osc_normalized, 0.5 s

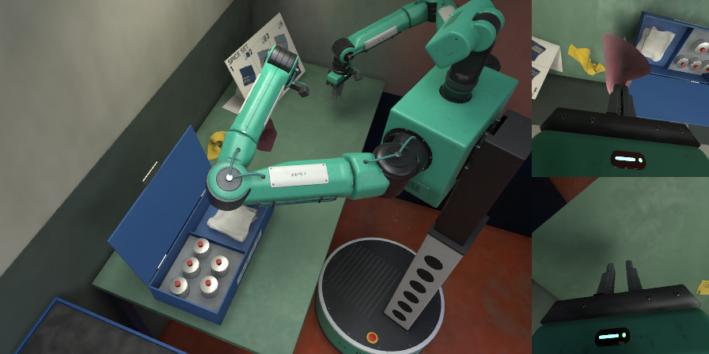R 529 -236 997, -1 0 -100, 1 100 0, 20. L 505 251 1255, 29 11 -95, -34 94 0, 2. Base. Camera -140 946 2135, 41 -46 -78, -75 -66 -1

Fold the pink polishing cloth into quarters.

[0.000, -0.002, 0.000, 0.000, 0.000, 0.000, 0.63, 0.062, -0.434, -0.036, 0.000, 0.000, 0.000, 1.00, 0.000, 0.000, 0.000]
